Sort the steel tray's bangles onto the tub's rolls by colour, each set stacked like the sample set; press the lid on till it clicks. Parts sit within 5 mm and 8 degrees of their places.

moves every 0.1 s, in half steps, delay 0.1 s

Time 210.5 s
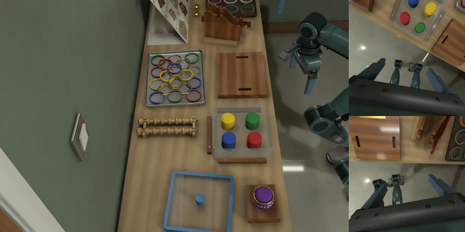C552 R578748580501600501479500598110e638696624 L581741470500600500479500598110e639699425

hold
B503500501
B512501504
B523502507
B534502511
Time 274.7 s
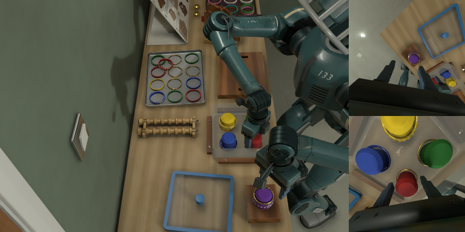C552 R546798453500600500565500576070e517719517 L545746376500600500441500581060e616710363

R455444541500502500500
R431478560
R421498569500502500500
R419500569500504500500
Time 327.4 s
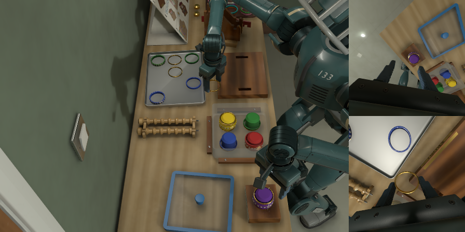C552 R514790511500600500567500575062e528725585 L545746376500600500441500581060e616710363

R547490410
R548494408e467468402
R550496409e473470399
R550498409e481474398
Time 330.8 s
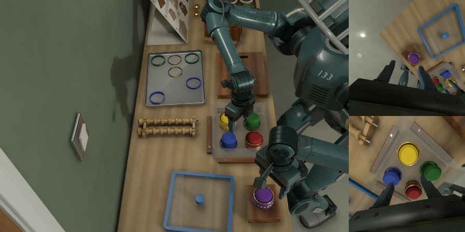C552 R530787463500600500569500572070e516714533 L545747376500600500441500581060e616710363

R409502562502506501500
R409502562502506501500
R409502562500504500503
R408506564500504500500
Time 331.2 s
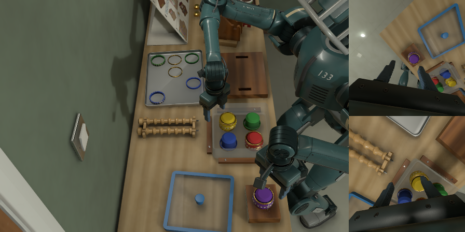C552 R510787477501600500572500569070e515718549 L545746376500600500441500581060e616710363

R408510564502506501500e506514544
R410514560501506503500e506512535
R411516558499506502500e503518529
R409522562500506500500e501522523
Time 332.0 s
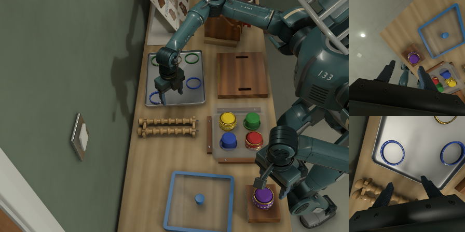C552 R469794505501600500578499563073e515727563 L545746376500600500441500581060e616711363

R429516546502504501500
R454512530
R479506514
R491500504499500502500
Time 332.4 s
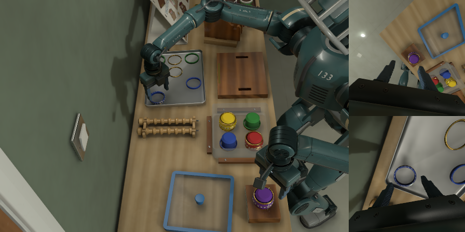C552 R457798514501600501579499561073e514731561 L545746376500600500441500581060e616710363

R496500500
hold
hold
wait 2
R497512501500496500500
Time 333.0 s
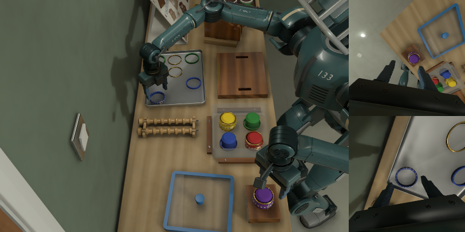C552 R456798514500600500579500561073e514732560 L545746376500600500441500581060e616710363

R497526501498492499500
R499532502498492499500
R499530502
R500522500
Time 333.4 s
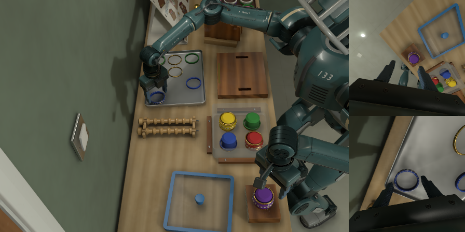C552 R455803514501600499576500565073e513734560 L545746376500600500441500581060e616710363

R498512499
hold
hold
R501500498500500500487
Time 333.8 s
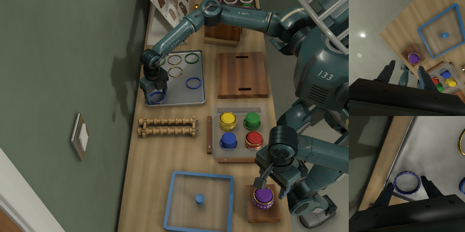C552 R455805514501600499576500565073e513736560 L545746376500600500441500581060e616710363

hold
hold
hold
R502496501
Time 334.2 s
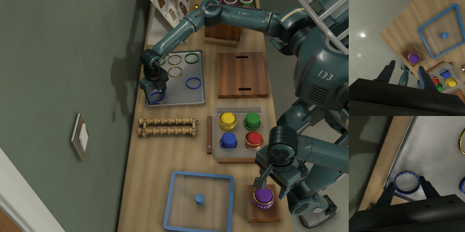C552 R455805514501600499576500565065e513736560 L545746376500600500441500581060e616710363

R507478495
R517460486
R541456463e505466503
R563466443
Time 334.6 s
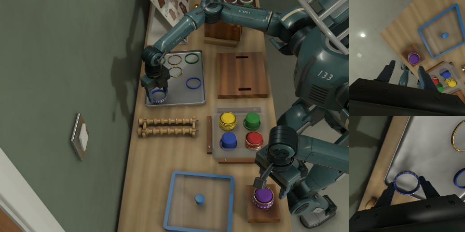C552 R458800512500600499576500565065e514733561 L545746376500600500441500581060e616710363

R573474433
R576478432
R577478430
R577480430
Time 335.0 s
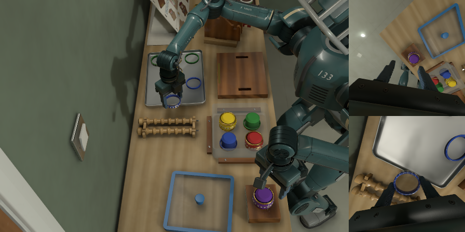C552 R474794497500600500576500565065e514727560 L545746376500600500441500581060e616710363

R576480432
R576480432e498474462
R577480430
R577484430
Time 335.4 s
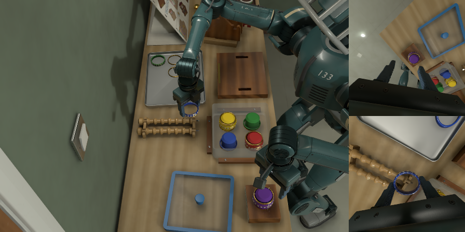C552 R491789482500600500576500565065e514722554 L545746376500600500441500581060e616710363

R577488430
R577492430500500500500
R579496431
R576498432e508484431
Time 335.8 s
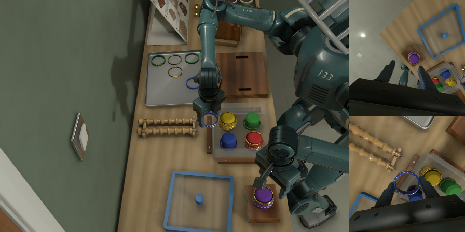C552 R509787466500600500576500564065e514719542 L545746376500600500441500581060e616710363

R567504441
R556510448
R532512470
R513512489
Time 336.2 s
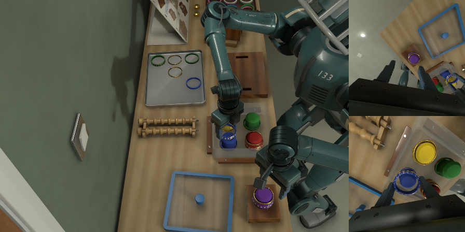C552 R523788453500600500576500565065e515717526 L545746376500600500441500581060e616711363

R503508499
R500504500
hold
hold
R498522499
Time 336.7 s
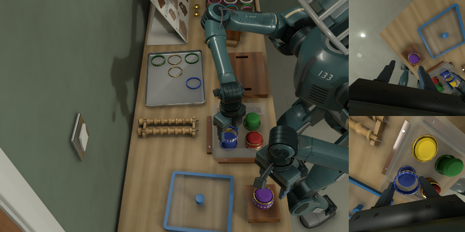C552 R523790453500600500576500565065e515717526 L545746376500600500441500581060e616711363

R498544499
R500552500
R500548500
R500532500
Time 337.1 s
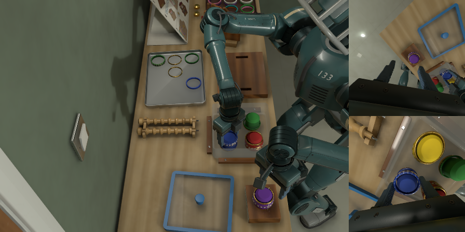C552 R523797453500600500576500565065e514721525 L545746376500600500441500581060e616711363

R500514500502500501510
R501504498502500501507
R500502500
hold
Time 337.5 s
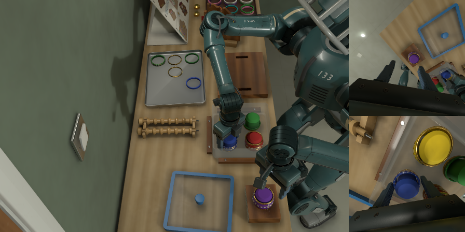C552 R523802453500600501576500565072e514723524 L545746376500600500441500581060e616711363

hold
hold
R500476500
R500450504
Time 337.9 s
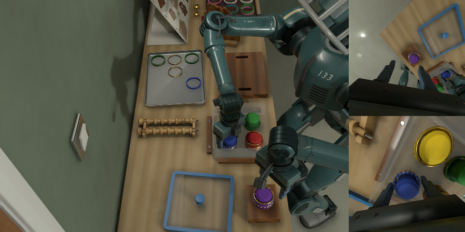C552 R523801453500600501576500565072e514723524 L545746376500600500441500581060e616711363

R493434521500498500500
R485436544500496500500e504464555
R473460570500494500500e501478578
R464488590501494498500e499496593
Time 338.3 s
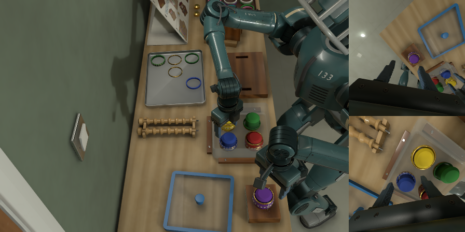C552 R520788460499600500575500566072e515717531 L545746376500600500441500581060e616710363

R462502598501494498500
R465502597500494500500
R463502596500494500500
R462502598502492501500
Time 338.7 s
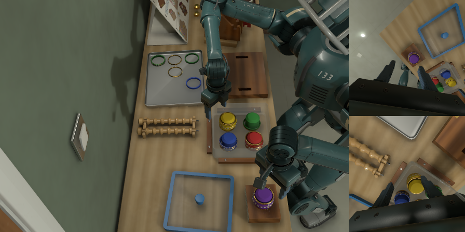C552 R511788484500600500571500570072e516719558 L545746376500600500441500581060e616711363

R463504596502492501500e525514587
R464508594502494501500e530516583
R464516594501494498500e533524577
R463522596501494498500
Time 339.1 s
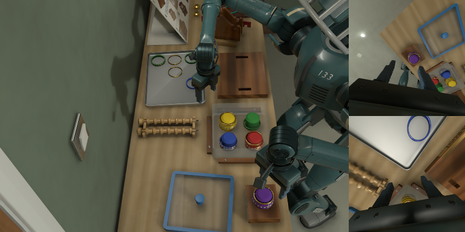C552 R504789503500600500568500574072e521722573 L545746376500600500441500581060e616710363

R464526594502494501500
R464530590502494501500
R468528583502494501500
R475524571502496501500
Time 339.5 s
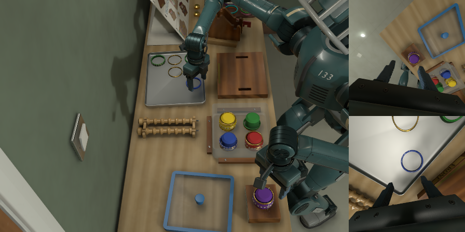C552 R497795523500600500564500577072e529729588 L545746376500600500441500581060e616710363

R482516549500498500500
R488508526500498500500
R495502509
R498502504
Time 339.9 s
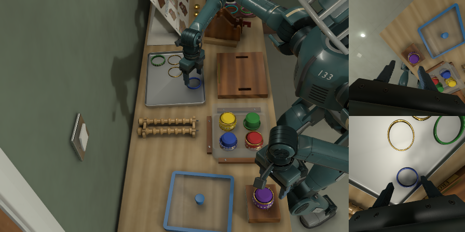C552 R493798532500600500562500578072e534734594 L545746376500600500441500581060e616710363

hold
hold
hold
R500512500499500497500
R502524501496500495500
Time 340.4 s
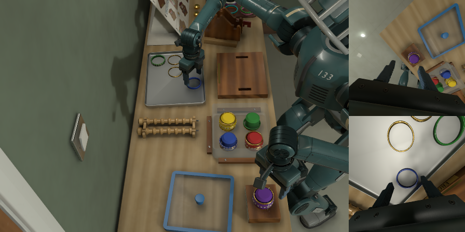C552 R493798533500600500562500578072e534734595 L545746376500600500441500581060e616710363

R502530501
R500528500e496502495
R500520500e497494496
R500508500e497498496
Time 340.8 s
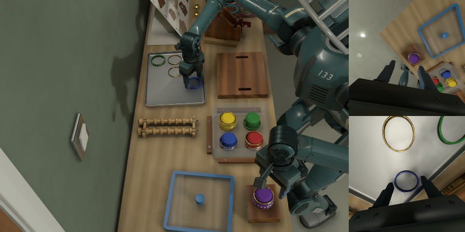C552 R493805533502600498562500578072e534734594 L545746376500600500441500581060e616710363

hold
R500502500
hold
R500500500500500500487
hold
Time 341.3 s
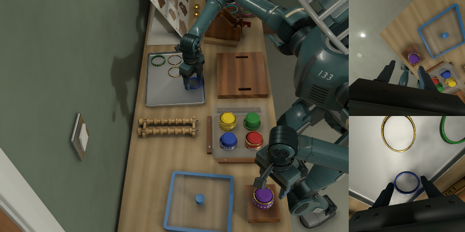C552 R493805533502600498562500578072e534735594 L545746376500600500441500581060e616710363

hold
hold
hold
hold
R502488496
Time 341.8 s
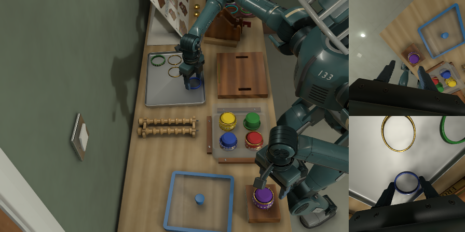C552 R493805533502600498562500578064e534735594 L545746376500600500441500581060e616710363

R505468491
R511456472
R520452443
R529456422
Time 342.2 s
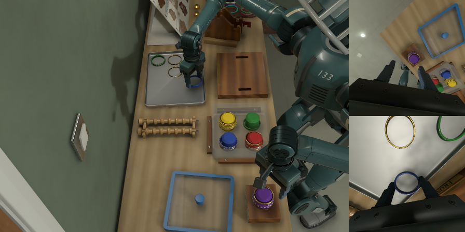C552 R495800530502600498562500578064e533733593 L545746376500600500441500581060e616710363

R532462413502500501500
R533468411e463462439
R534470409e466458433
R536476410
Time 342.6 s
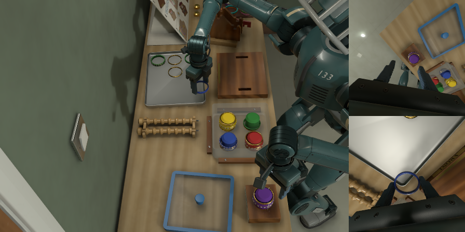C552 R501791511502600499562499578064e525726582 L545746376500600500441500581060e616710363

R535484407
R535492407500500500500
R535496407
R536498406e479482409
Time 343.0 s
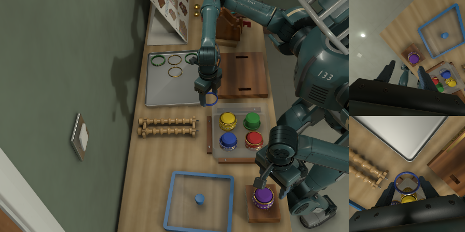C552 R509787491501600500562499578064e518720565 L545746376500600500441500581060e616710363

R535498407e486482408
R536498406499500502500
R536498406
R532502413
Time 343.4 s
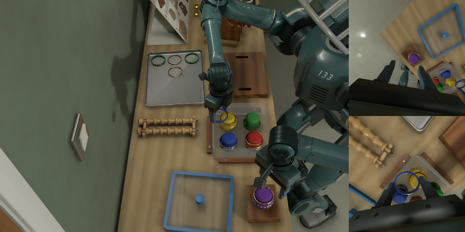C552 R517787470501600500563499578064e515716544 L545746376500600500441500581060e616710363

R526508428
R519512449500500500500
R510512474
R502510492
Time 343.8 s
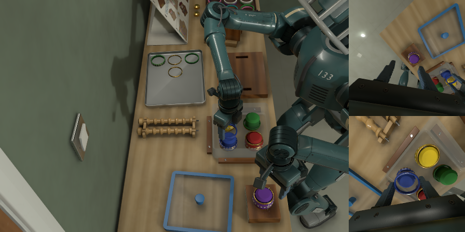C552 R523788454501600501563499578064e515717527 L545746376500600500441500581060e616710363

R500506500
hold
hold
R500516500
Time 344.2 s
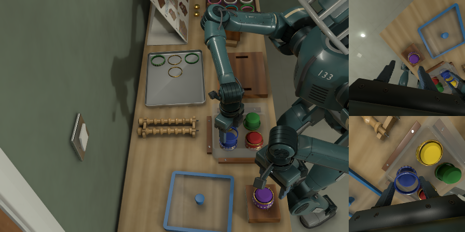C552 R523789453500600500563499578064e515718526 L545746376500600500441500581060e616710363

R500532500
R502540501e497514494
R500536500e499508493
R500524500e498508495
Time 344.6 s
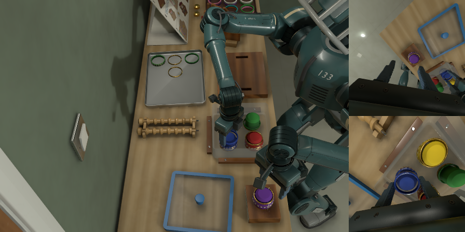C552 R523795453501600500563499578064e514720525 L545746376500600500441500581060e616710363

R500512500499500502510
R500504500500500500508
R500502500500500500500
hold
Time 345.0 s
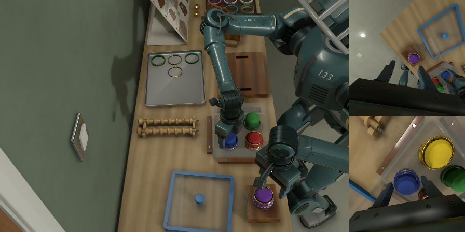C552 R523799453500600500562500578072e514721524 L545746376500600500441500581060e616710363

hold
hold
R499476502
R497452505
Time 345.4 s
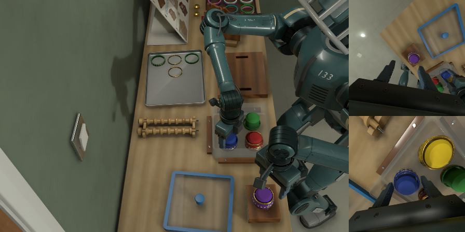C552 R523798453500600500562500578072e514721524 L545746376500600500441500581060e616710363

R485448531
R470454559
R462474577
R456492588500502500500
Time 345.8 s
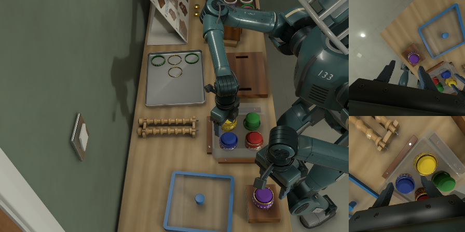C552 R519788462500600500562500578072e514717533 L545746376500600500441500581060e616710363

R454502593e506504590
R454504593e512504586
R455502590503502499500
R453502590
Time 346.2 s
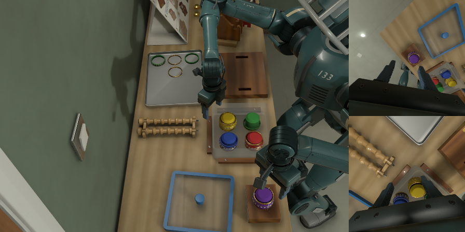C552 R507788485500600500564500577072e516719558 L545746376500600500441500581060e616711363

R453504590500502500500
R455506591
R455510591e528520570
R455514591502502501500e530518562
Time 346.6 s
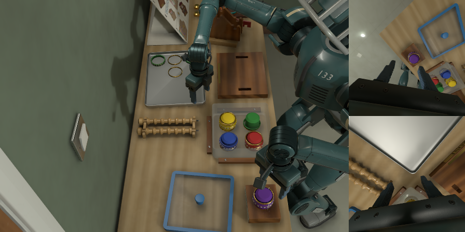C552 R499789502500600500564500577072e520723572 L545746376500600500441500581060e616710363

R453516590e529520555
R454516589502502501500e528522549
R454516589e528522545
R457518591500502500500e528522540
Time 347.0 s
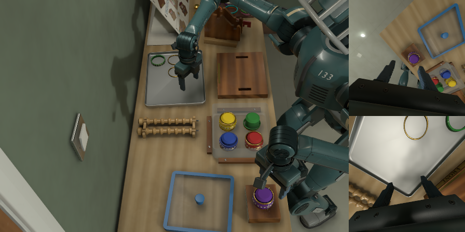C552 R488792523500600500565500576072e527727585 L545746376500600500441500581060e616710363

R455518590
R456518588500502500500
R460516581
R464512569502502501500
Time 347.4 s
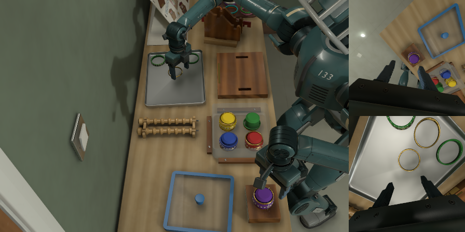C552 R479796542500600499566500575072e533732593 L545746376500600500441500581060e616710363

R476508544
R488504523
R494502511
hold
